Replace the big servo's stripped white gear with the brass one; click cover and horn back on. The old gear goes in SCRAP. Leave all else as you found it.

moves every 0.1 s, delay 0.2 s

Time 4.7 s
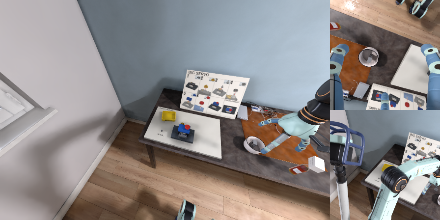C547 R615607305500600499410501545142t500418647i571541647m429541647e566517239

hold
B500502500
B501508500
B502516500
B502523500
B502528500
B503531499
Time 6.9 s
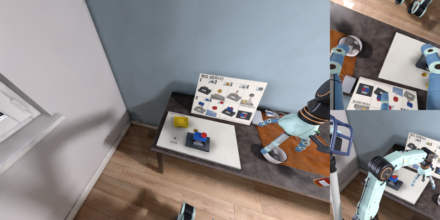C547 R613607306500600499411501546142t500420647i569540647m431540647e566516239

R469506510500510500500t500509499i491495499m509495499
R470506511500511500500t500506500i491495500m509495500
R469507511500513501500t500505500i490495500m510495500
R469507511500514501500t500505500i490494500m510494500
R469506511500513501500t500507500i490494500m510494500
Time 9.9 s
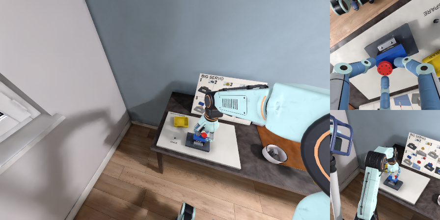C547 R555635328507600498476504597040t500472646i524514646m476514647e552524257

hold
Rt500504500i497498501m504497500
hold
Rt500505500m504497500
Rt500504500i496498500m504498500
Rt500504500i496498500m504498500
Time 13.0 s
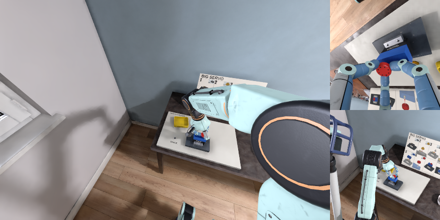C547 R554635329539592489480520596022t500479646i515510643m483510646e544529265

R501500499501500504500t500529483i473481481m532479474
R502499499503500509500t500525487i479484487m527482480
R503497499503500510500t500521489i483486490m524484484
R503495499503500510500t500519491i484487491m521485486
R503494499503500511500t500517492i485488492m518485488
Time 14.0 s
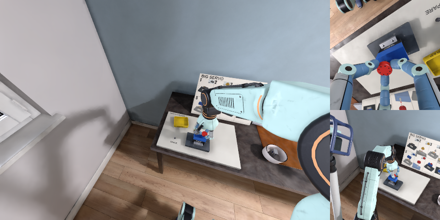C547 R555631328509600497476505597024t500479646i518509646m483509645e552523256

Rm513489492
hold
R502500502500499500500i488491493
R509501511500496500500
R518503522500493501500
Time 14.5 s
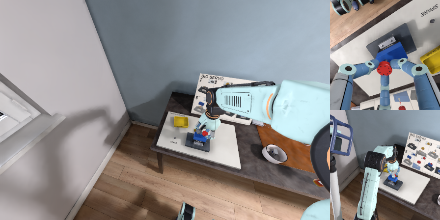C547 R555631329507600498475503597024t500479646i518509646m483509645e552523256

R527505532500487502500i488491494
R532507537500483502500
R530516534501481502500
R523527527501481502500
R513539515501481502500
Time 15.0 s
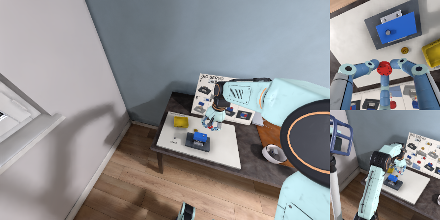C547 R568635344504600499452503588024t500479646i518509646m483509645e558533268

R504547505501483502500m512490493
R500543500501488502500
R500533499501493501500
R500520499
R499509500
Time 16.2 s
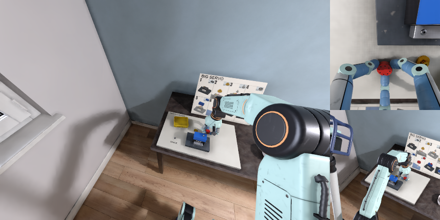C547 R572658348500600500431500572024t500479646i518509646m483509645e561545278

Rt500496500i504502500m497502500
Rt500490500i510506500m491505500
Rt500487500i510506500m489506500
hold
Rt500493500
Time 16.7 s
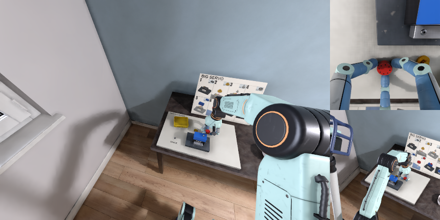C547 R572658348500600500431500572039t500471646i524513646m477513646e561545278

Rt500499500
Rt500502500
hold
hold
R500493500500499500500
R500482500500498500500
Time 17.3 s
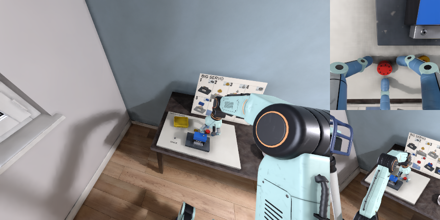C547 R572658348500600500431500572052t500465646i530516646m470517646e561545278

R499470500500495500500t500501500
R499460499500490500500
R495459494500486500500
R488465485500484500500
R481471478499483500500
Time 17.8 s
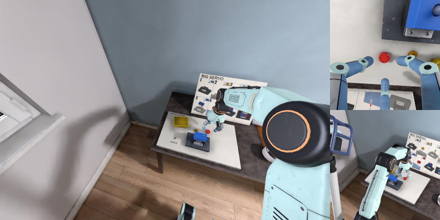C547 R571642347500600501421500562052t500466646i529516646m470517646e560537271

R477477473499483500500
R475482471500484500500
R474485469500485500500
R478494473499488500500
R486509484499492500500
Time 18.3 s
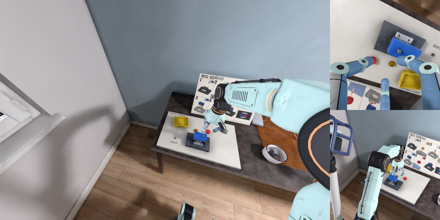C547 R558630333500600501406500535051t500466646i529516646m470517646e555524257

R494515494
hold
R500502499
hold
R500500500500499500500
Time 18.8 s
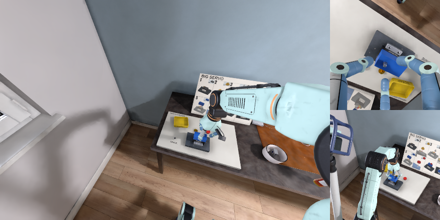C547 R555633328500600500404500528052t500466646i530516646m470517646e554523255

hold
hold
R500507500
R500513500
R501514500
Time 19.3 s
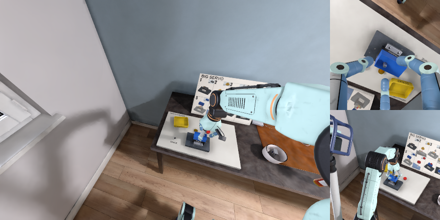C547 R555634328500600500404500527052t500466646i530516646m470517646e554523256

R501511500
R500509499
R499506500
R500503500
hold
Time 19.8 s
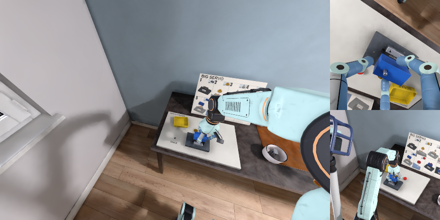C547 R555640328500600500404500527052t500466646i530516646m470517646e554525259

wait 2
Rt500504500i496498500m503498500
hold
Rt500504500i496498500
Rt500504500i496498500m503498500
Rt500504500i496498500m503498500
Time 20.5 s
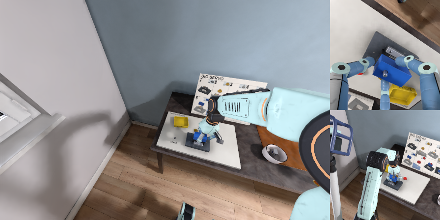C547 R555640328500600500404500527045t500470646i527515646m473516646e554525259

Rt500504500i496498500
Rt500504500i500501500m503498500
Rt500504500m499501500
Rt500499500i499500500m500501500
Rt500509496i485492494m513493495
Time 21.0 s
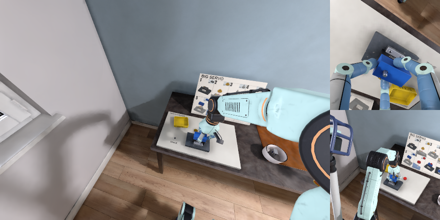C547 R555640328500600500404500527038t500476647i525514647m475515646e554525259

Rt500519491i474485486m525486488
Rm524486488
Rm523488488
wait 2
R499498500
R499495500
R500493500t500519491i475487486m524488487
R500493500t500521489i472486483m527486484
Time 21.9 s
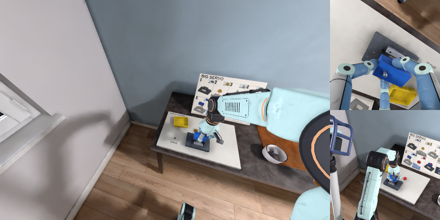C547 R555640328500600500404500527033t500478646i522512646m477512645e554525258

hold
Rt500520490
R500500500
hold
R500499500t500518491i474486485m526487486
R500493500t500516493i476488488m523489489
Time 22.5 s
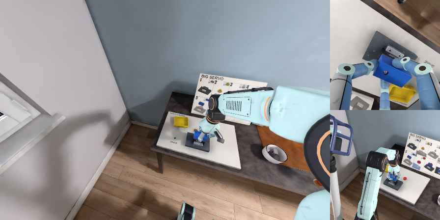C547 R555638328500600500404500527032t500479645i522512646m477513645e554524257

R500487500t500514494i478489489m521490490
R501480499t500513494i480490490m519491491
R505477499t500512495i481491491m518491492
R521482494t500511495m517492492
R538490490t500511496i482491492m517492493
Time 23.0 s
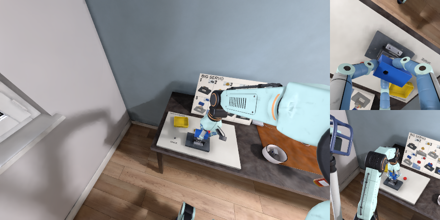C547 R556630328500600500404500527033t500478645i522512646m477513646e554522254

R549499487i483492492
R549508487t500508497i486494494m514494495
R542520489t500509496i484493493m515493494
R532532491t500511495i482492492m517492492
R518543495t500512494i480491490m519491491
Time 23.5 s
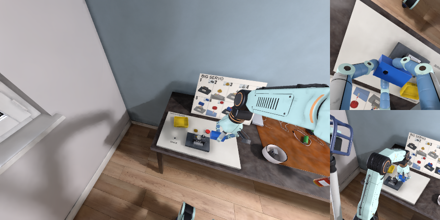C547 R579632322500600500404500527033t500478646i522512646m476513646e561521251

R506547499t500512495i481491491
R500540500
R499529500
R499517500
R500508500
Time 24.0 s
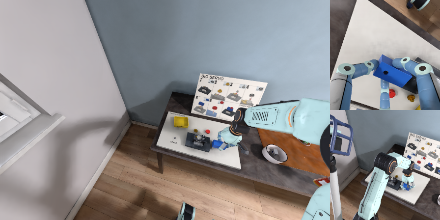C547 R583653320500600500404500527033t500478645i522512646m477513646e565529261

R500503500
hold
hold
Rt500509497i485493494m515494494
Rt500503499i495497498m505498498
Rt500499500i501501500m499500500
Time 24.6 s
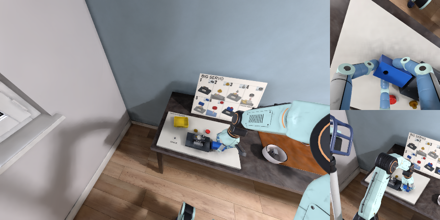C547 R583655320500600500404500527033t500478646i522512646m477513646e566530262

Rt500497500i502502500m497501500
Rt500495500i504502500m496502500
Rt500490500i506504500m494504500
Ri505503500m496503500
Ri503502500m499501500
hold
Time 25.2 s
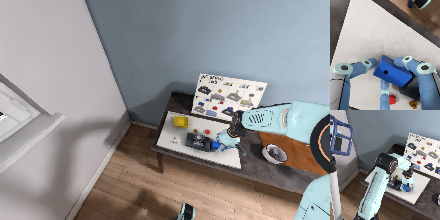C547 R583655320500600500404500527048t500470646i528516646m471516646e566530262

hold
R500498500
R500487500
R497474500
R486465503
R473462507
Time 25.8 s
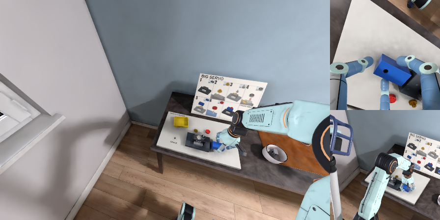C547 R583651320500600500404500527051t500466646i529517646m471517646e565528259

R464464510
R460469511
R457473512
R458478512
R470495508
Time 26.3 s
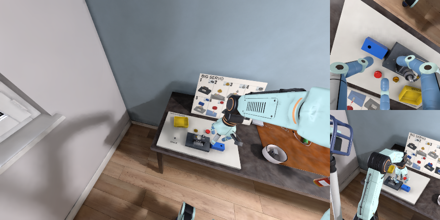C547 R566633325501600500404501527051t500466646i530517646m471517646e556522253

R484511504
R493512502
hold
hold
hold
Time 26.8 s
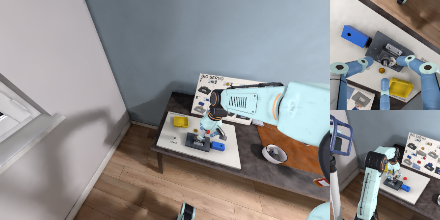C547 R555632328501600500404501527051t500466646i530517646m471517646e554523255

R500509500t500504500i495497500m504498500
R500518500t500500501i499499500m501500500
R500518500t500503500i494497499m505497499
R500514500t500504500i496498500m503498500
R500511500m503498501
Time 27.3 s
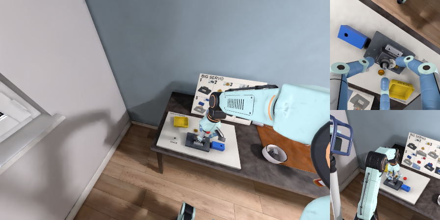C547 R555637328500600500404500527047t500468646i527515646m473516646e554524257

R500508500t500504500i497498500m502499501
Rt500504500i497498500m503498500
Rt500501500i499499500m502499500
Rt500504499i495497498m506497498
Rt500501500i499499500m502499500
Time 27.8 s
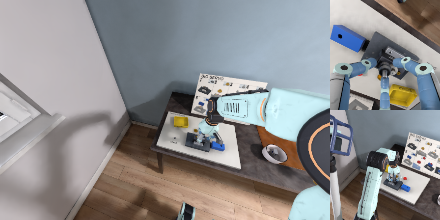C547 R555641328500600500404500527035t500474646i522512646m477513646e554525259

Rt500503501i497499501m503498501
Rt500503501i498499501m502499501
Rt500504500i497498500m504498500
Rt500505500i496498500m505497500
Rt500505500i496498500
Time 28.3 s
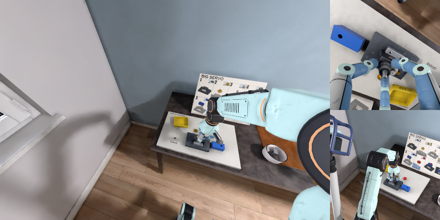C547 R555641328500600500404500527027t500478647i519511646m481511647e554525259

Rt500505500i496498500m504498500
Rt500500499i496498500m500500499
Rt500504498i496498498m506497497
Rt500507497i492495496m510494495
Ri492495495
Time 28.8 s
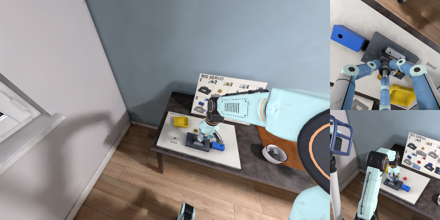C547 R555641328500600500404500527021t500481647i515509647m484510647e554525259

hold
hold
hold
R500499500t500507497
R500494500
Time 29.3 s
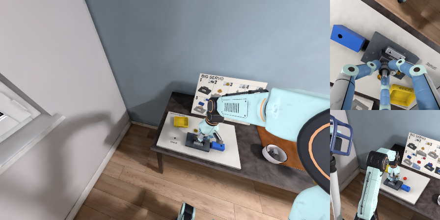C547 R555641328500600500404500527018t500482646i515508646m485509646e554525259

R500487500500501500500
R501480500500503500500
R504477501500505500500
R517487506500509500500
R532500511500513500500
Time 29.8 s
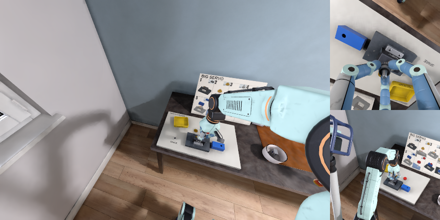C547 R555635328500600500405500530018t500482646i515508646m485509646e554523255

R540513513499516501500
R540520513500516500500i491497496m508494496
R540523513500516500500
R539524513500516500500t500508496i490496495m510492495
R535528512500515499500t500509496i489495494m511492494
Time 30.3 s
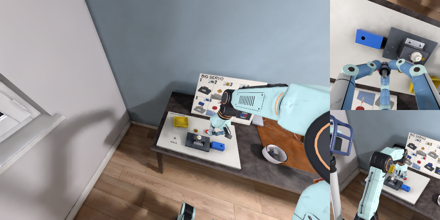C547 R573639334500600500415500553018t500483646i515508646m485509646e561530263

R528532509501513499500i488494494m512492494
R516530505501509499500t500509496i489494494
R506524502501505499500
R501516500
R500509500t500506498i493496497m509494496
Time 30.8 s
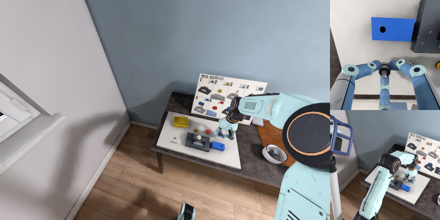C547 R587654339500600500430500571018t500483646i514508646m485508647e568540272

R500503500500500500500
Rt500507497
hold
hold
Rt500503499i496498498m504497498
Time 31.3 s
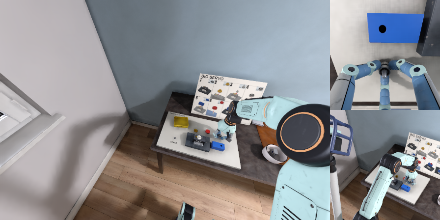C547 R587657339500600500430500572018t500482647i514508646m485508647e568541273

Rt500499500i499500500m500499500
Rt500498500i502501500m498501500
Rt500496500i504502500m496502500
Rt500494500i506503500m494503500
Rm496503500
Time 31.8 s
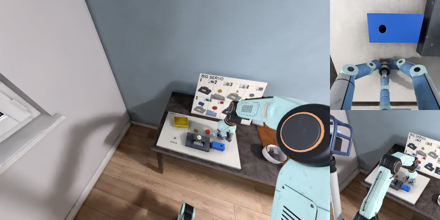C547 R587657339500600500430500572022t500481647i516509646m483509647e568541273

Rt500498500i503502500
hold
hold
hold
R500496500
R500490500
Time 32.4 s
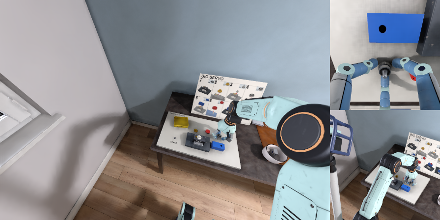C547 R587657339500600500430500572032t500476647i521512646m479512647e568541273

R500486500
R500483500
R500485500
hold
hold
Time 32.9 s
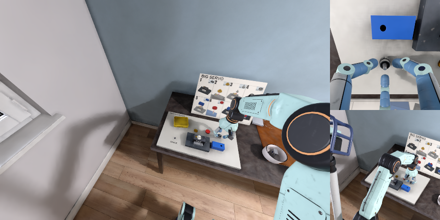C547 R587650339500600500430500572032t500476647i521512646m479512647e567538270

R500500500
hold
R494496498t500505500i496498500m505497499
R484491496
R472484493500499500500t500505500i496498500m505497500
R462478490t500504500i496498500m504498500
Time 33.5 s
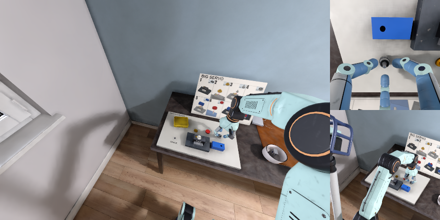C547 R585649338500600500430500572028t500478647i520511646m481511647e565536268

R457474489500499500500t500503499i497498499m503498499
R456474489t500506498i493496497m507496497
R456475489499498501500t500501500i499499500m501500500
R455478489t500499501m499501501
R463489490i502501502
